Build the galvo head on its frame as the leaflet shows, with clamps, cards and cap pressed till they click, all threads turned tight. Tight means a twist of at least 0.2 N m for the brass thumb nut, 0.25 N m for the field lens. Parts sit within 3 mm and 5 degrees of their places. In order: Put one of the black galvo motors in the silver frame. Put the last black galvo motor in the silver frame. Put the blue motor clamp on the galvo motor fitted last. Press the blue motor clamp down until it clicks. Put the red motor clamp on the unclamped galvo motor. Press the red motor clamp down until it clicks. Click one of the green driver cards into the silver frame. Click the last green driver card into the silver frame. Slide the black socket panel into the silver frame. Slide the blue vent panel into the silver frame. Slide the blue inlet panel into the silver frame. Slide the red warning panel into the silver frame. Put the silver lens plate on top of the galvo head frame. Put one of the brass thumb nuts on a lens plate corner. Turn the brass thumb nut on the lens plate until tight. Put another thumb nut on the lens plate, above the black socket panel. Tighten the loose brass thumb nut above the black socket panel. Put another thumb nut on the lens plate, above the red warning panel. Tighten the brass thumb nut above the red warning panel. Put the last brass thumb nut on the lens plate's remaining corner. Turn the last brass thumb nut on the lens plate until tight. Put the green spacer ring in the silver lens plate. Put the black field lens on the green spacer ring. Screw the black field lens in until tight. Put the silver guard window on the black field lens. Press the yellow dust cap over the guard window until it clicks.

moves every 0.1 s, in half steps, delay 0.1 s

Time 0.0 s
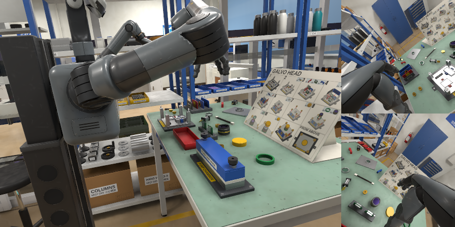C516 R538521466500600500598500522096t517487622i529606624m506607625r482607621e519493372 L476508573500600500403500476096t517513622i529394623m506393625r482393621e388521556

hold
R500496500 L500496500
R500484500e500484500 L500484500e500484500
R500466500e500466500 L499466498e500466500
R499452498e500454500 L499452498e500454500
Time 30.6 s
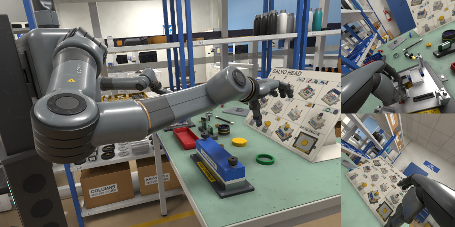C516 R571545404548582531569443544096t517487622i529606623m506607625r482607621e456524329 L495575532502599488411496454009t517472624i525437625m506455563r486458557e382528544

L502510499
L500506500
L497504499
L496502499
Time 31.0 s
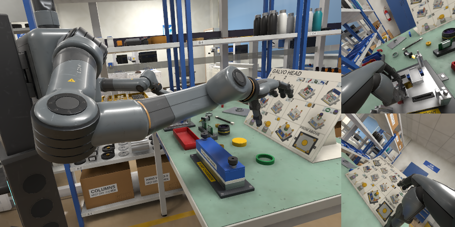C516 R571545404548582531569443544096t517487622i529606623m506607625r482607621e456524329 L495577532502599487411496454009t517472624i525437625m506455563r486458557e382529543

L496502499
L496502501
L498502501
L501502502
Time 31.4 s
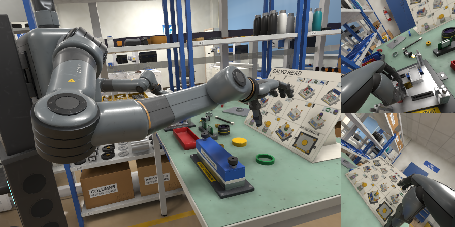C516 R571545404548582531569443544096t517487622i529606623m506607625r482607621e456524329 L494578532502599488411496454009t517471624i525437625m506455563r486458557e382530543

L501502502e503494503
L501502504
L499500504
L499500503
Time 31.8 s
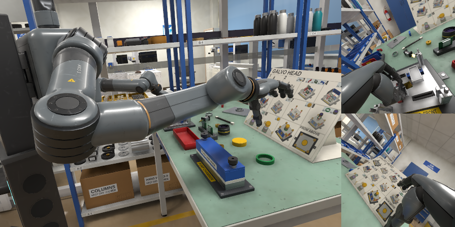C516 R571545404548582531569443544096t517487622i529606623m506607625r482607621e456524329 L494578532502599488411496454009t517471624i525437625m506455563r486458557e382529544

L498502501t506472490
L498504501
L499506498
L501508496
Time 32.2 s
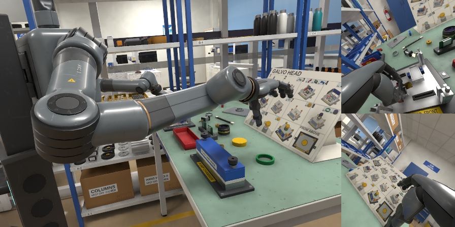C516 R571545404548582531569443544096t517487622i529606623m506607625r482607621e456524329 L494579533502599488411496454009t516471623i525437625m506455563r486458557e382529543

L501510496
L499510496
L499510496
hold
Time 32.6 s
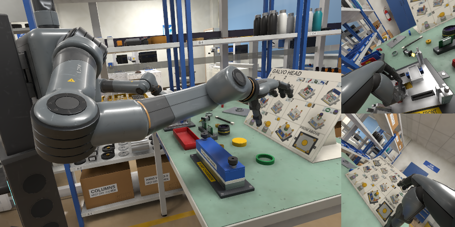C516 R571544404548582531569443544096t517487622i529606623m506607625r482607621e456524329 L494580532502599488411496454009t516471624i525437625m506455563r486458557e382530543

hold
hold
Lt504478493i498522491
L498498501t501493499i499508498
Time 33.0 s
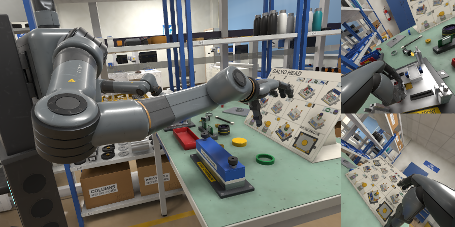C516 R571545404548582531569443544096t517487622i529606623m506607625r482607621e456524329 L495581532502599488411496454009t516471624i525437625m506455563r486458557e382530543

Lt500501500i500499500
Lt500501500i500499500
L497498499t500502500i500499500
L500496500t500502500i500499500
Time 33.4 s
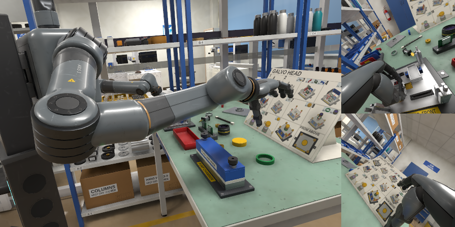C516 R571545404548582531569443544096t517487622i529606623m506607625r482607621e456524329 L494581532502599488411496454012t516473624i525434625m506455563r486458557e382530543

L500490500t501506500i501496500m500500502r500501502
L500482500t501507500i501492499m500501505r500501505
L500468500i501494500m500502507r500502506
L500458500i500497500m500501507r500501506
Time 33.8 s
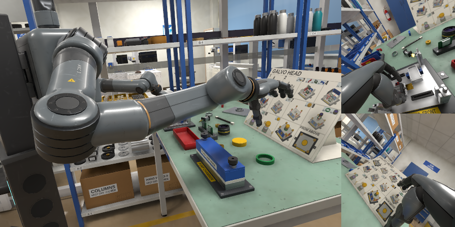C516 R571545404548582531569443544096t517487622i529606623m506607625r482607621e456524329 L494579532502599488411496454019t517478624i526430625m506455566r487459559e382530543

L500468500t500501500m500500506r500501505
hold
Lm500500503r500500502
hold
Lm500500501r500500501
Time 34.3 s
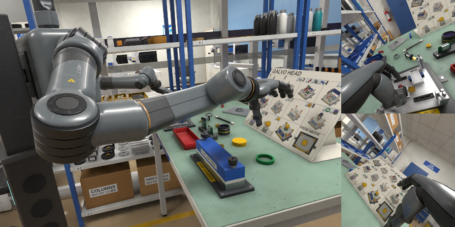C516 R571545404548582531569443544096t517487622i529606623m506607625r482607621e456524329 L494573532502599488411496454023t517481624i526427625m506456574r487460566e382527544

Rm500493500r500499500
Rm500467495r502480501
Ri500499500m500444474r504448488
Rm500448458r505437459
Rm500471460r503457448
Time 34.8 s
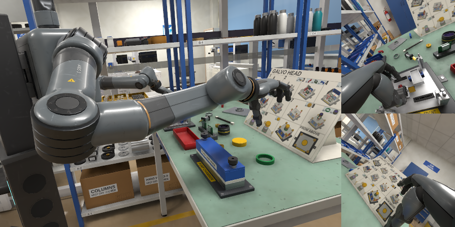C516 R571545404548582531569443544086t517487622i529606624m506573618r484584621e456524329 L494573532502599488411496454023t517481624i526427625m506457575r487460567e382527544

Rm500491477r501484459
Rm500497491
Rm500499495r500500494
R499500503t500503501i499492502 L500496500
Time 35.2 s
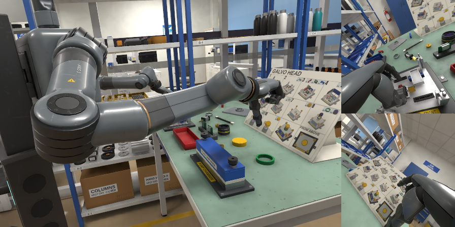C516 R571544404548582531569443544071t517487622i529605624m506544579r487540570e456524329 L494573532502599488411496454023t517481624i526427625m506457575r487460567e382527544

R497502511498498501500t500508502i499487502 L500474500505500503500
R493506525499496503500t500511502i499485501 L498450501510500505500
R488512548495490506500t500510501i499489500 L488436508513502507500
R483518568495486510500t500511500i499490500 L471438522514504506500
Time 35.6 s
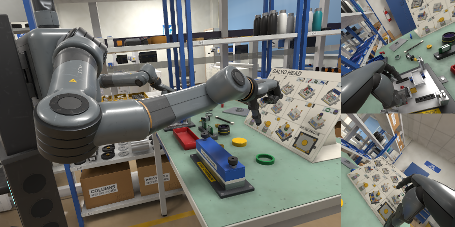C516 R570545407547583531569444546057t517494624i528593625m506544575r487540567e457524330 L494568532500600491411496454023t517481624i526427625m506457575r487460567e383525545

R479520586493484511500t500510500i499489500 L448458541509506503500e452460521
R476522598491482511500t500510500i499489500 L428482558504506501500e422462518
R473522603491482511500t500510500i499491500 L416498568502508499500
R473524601491482511500t500509500 L415502570501508497500
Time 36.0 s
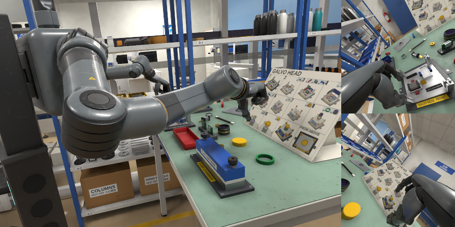C516 R566550424537587531567451557038t517507624i526579625m506544575r487540567e468523332 L484558540497600498410497457023t517481624i526427625m506457575r487460567e374517549

R474524600491480511500t500508500 L413504571499508498500
R476524598491478511500t500502500i500494499m500500499 L414504568500508500500
R476526598490474509500t501519497i498478494m500500497r500500498 L414504568500508500500
R476526599488472510500t500501500i500501500m500500499r500499500 L414504568499508498500
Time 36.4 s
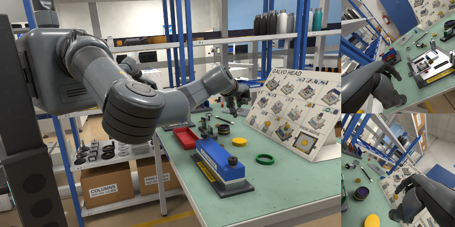C516 R560555446526592529561461569026t517516624i526573625m506544575r487540567e483522340 L465559555499600499407498462023t517481624i526427625m506457575r487460567e352509548

R474524600488468508500t499500500m500500501r500500501 L420504567501508497500
R474522600488464508500t499494501r500500501 L428502560501506497500
R476524599488460508500m500500501 L448502543500504500500
R478526599487456506500 L468502527
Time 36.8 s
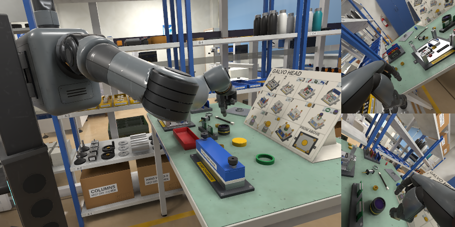C516 R554561467514596524545472585022t517519624i526573625m506544575r487540567e500518353 L448560569500600500405500468023t517481624i526427625m506457575r487460567e337495544

R477526601487452506500e554514599 L487500512500502500500
R476526604487448504500
R473524603488446502500
R474522604488444502500
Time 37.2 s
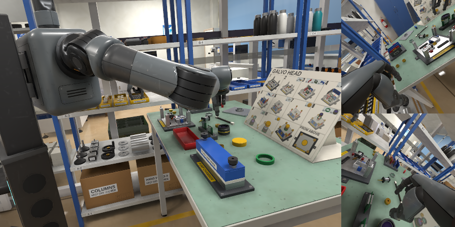C516 R549567488503599516514483598024t517519624i526574625m506544575r487540567e511520373 L444560572501600500405500469023t517481624i526427625m506457575r487460567e335492542

R473524603487444500500
R473524601487446498500
R475522594488450495500
R477518582490456495500
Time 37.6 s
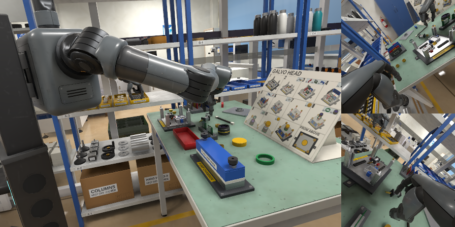C516 R543572510497600506474493596024t517519624i526574625m506544575r487540567e515522403 L444560572500600500405500469023t517481624i526427625m506457575r487460567e335492542

R484514557492468494500
R492508534494480495500
R498504513 L499500498
hold
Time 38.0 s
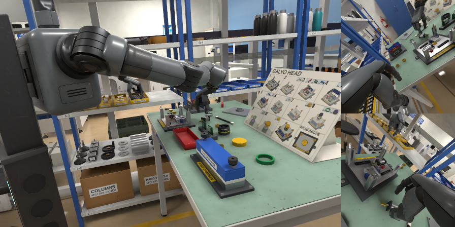C516 R539575523500600499450500586024t517519624i526574625m506544575r487540567e511519427 L443560572500600500405500469023t517481624i526427625m506457575r487460567e335492542

hold
hold
R504518501502500499500
R506536500
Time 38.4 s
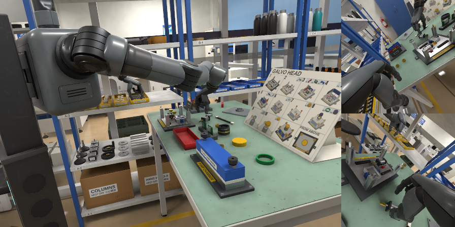C516 R539575523500600499449501586024t517519624i526574625m506544575r487540567e511519427 L444560572500600500405500469023t517481624i526427625m506457575r487460567e335492542

R504544501502502499500
R503538501
R502530499
R501520497
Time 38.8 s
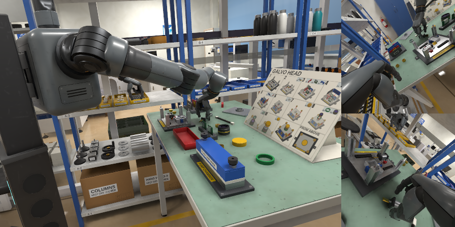C516 R540584524500600501450500587024t517519624i526574625m506544575r487540567e509521430 L444560572500600500405500469023t517481624i526427625m506457575r487460567e335492542

hold
R500502500
hold
hold
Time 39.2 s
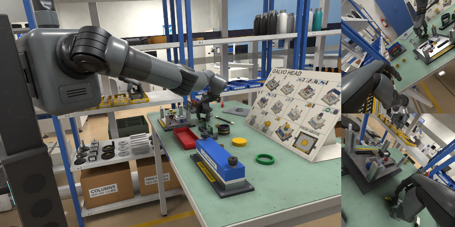C516 R540586524501600501450500587024t517519624i526574625m506544575r487540567e508522431 L444560572500600500405500469023t517481624i526427625m506457575r487460567e335492542

Rt500505500i500497500
Rt500507500i499494500
Rt500507500
Rt500506500i499494500
Rt500505500i499494500
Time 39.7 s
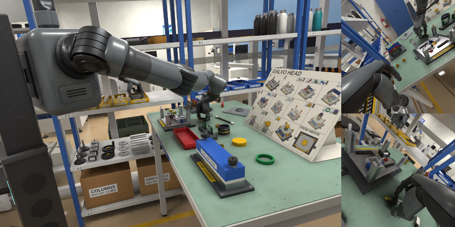C516 R540586524501600501450500587015t517525624i526569625m506544575r487540567e508522431 L444560572500600500405500469023t517481624i526427625m506457575r487460567e335492542

Rt500505500i499494500
Rt501505499i500495499
Rt502516495i499485494m500500497r500500498
Rt503526491i498476490r500500497
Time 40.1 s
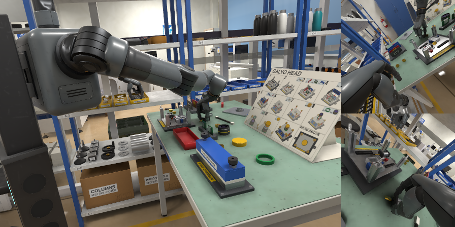C516 R540586524501600501450500587011t516527624i525565626m506544575r487540567e508522431 L444560572500600500405500469023t517481624i526427625m506457575r487460567e335492542

Rt504528489i498473488m500500497
Rt505529489i498473488m500500497r500500497
Rm500500497r500500497
Rt508527490i498472488m500500497r500500497
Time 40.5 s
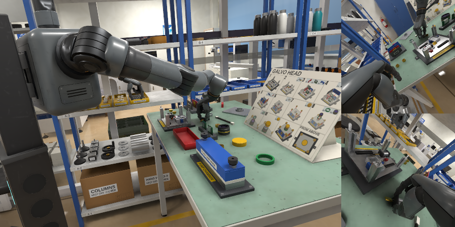C516 R540586524501600501450500587007t513530623i525564625m506544571r487540564e508522431 L444560572500600500405500469023t517481624i526427625m506457575r487460567e335492542

Rm500500497r500500497
hold
R500498500m500500497r500501497
R500488500
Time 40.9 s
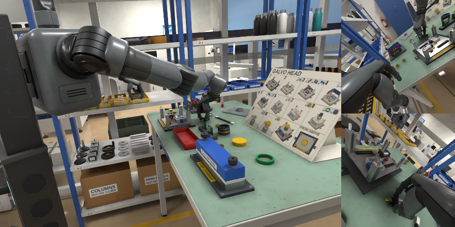C516 R540586524501600501450500587007t513530623i525564625m506544568r487540560e508522431 L444560572500600500405500469023t517481624i526427625m506457575r487460567e335492542

R500472500t509528490m500500497r500501498
R500448500
R500426500
R499410498t508528489m500501499r500501499e523466478
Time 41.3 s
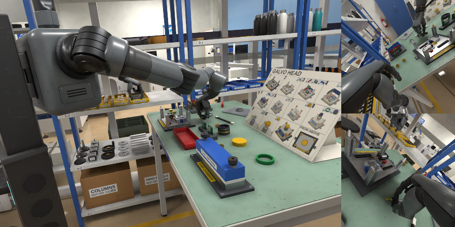C516 R540581524501600501450500587007t514530623i525564625m506544565r487541558e509521429 L444560572500600500405500469023t517481624i526427625m506457575r487460567e335492542

R491406499501504502500
R474418496501514502500
R451436492501524502500
R427458487500536500500
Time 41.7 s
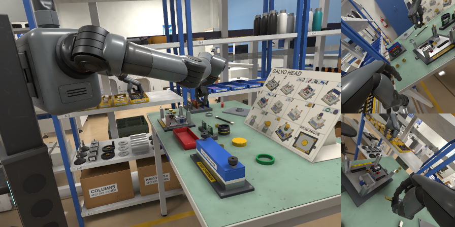C516 R538564524500600501452499588008t514530623i525564625m506545564r487542557e514515422 L444560572500600500405500469023t517481624i526427625m506457575r487460567e335492542

R407474485500546500500
R395482484503550501500
R395484486503548501500
R409500489502542499500
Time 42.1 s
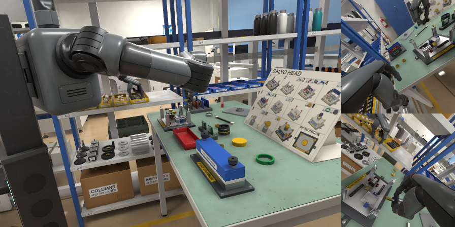C516 R520555520501600501484499599008t514530623i525564625m506545564r486542557e517517407 L444560572500600500405500469023t517481624i526427625m506457575r487460567e335492542

R426520491503536497500t509527489i498472487r500501500
R455548495501522491500
R478568496500510487500
R491564499499504490500
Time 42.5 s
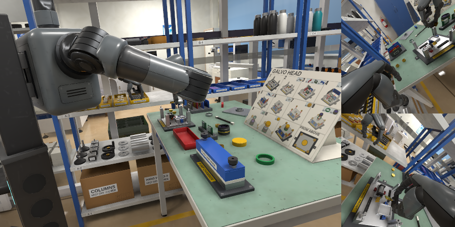C516 R505558519503600503508497600008t515530623i525564625m506545563r486543557e514524404 L443560572500600500405500469023t517481624i526427625m506457575r487460567e335492542

R497544499500500494500
R498522501
R500506500499500498500
hold
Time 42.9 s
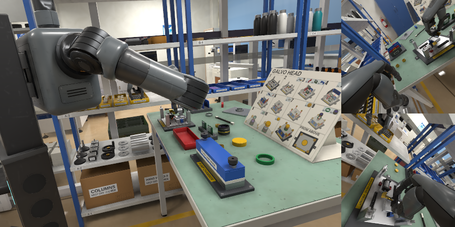C516 R503570518510599502510497599008t517530623i525564625m506545564r486543557e512529404 L444560572500600500405500469023t517481624i526427625m506457575r487460567e335492542

hold
R503502501499496509500e506490498
R504506501499492517500
R508510500499492523500
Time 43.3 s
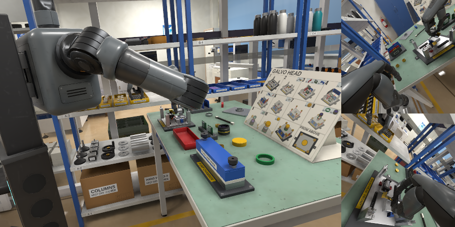C516 R503570518508600501509498600008t517530623i525564625m506545564r486543557e512528404 L443560572500600500405500469023t517481624i526427625m506457575r487460567e335492542

R508510500497490524500
R507506502497490524500
R507506502498492521500
hold
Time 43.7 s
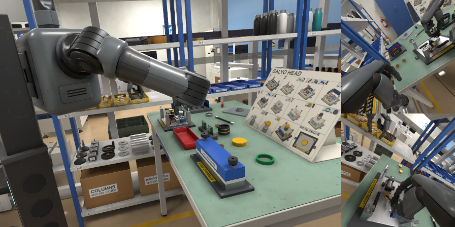C516 R504572518493600500503500600008t517530623i525564625m506545564r486543557e513526404 L444560572500600500405500469023t517481624i526427625m506457575r487460567e335492542

hold
R497500499500500500500
hold
hold
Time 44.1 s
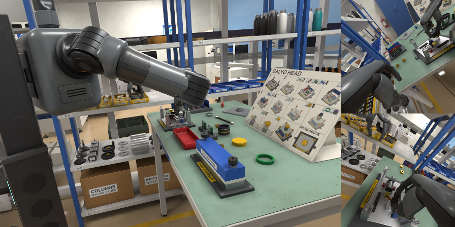C516 R505573519486599499500501600008t517530623i525564625m506545564r486543557e513526405 L444560572500600500405500469023t517481624i526427625m506457575r487460567e335492542

hold
R502506499501498502500
R501512497503498503500
R501510497
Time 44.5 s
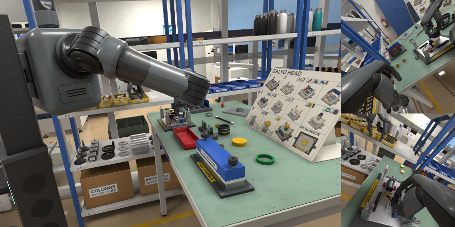C516 R505574519485599499500501600008t517530623i525564625m506545564r486543557e513526405 L444560572500600500405500469023t517481624i526427625m506457575r487460567e335492542

R501506497
R501504502
R499504504
R499502504
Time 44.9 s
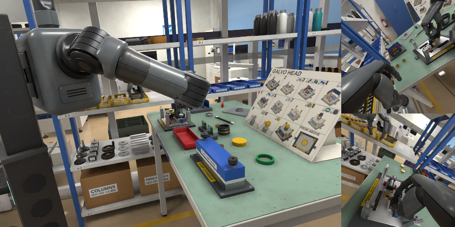C516 R505576519484599500500500600008t517530623i525564625m506545564r486543557e513527404 L444560572500600500405500469023t517481624i526427625m506457575r487460567e335492542

R499502503
hold
R499502498
R501502497
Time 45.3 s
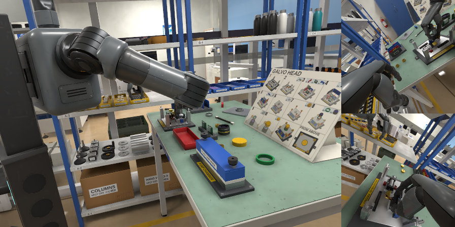C516 R505576519485599500500500600009t518529623i525564625m506545564r486543557e513527405 L444560572500600500405500469023t517481624i526427625m506457575r487460567e335492542

R503502497
R506500498
R504500501
R503502501
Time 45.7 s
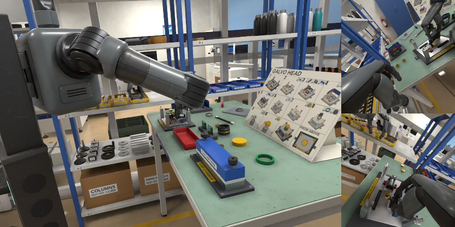C516 R505577519485599500500500600009t517529623i525564625m506545564r486543557e513527404 L444560572500600500405500469023t517481624i526427625m506457575r487460567e335492542

R498504501
R498506501t505528490
R497508499
R496510499
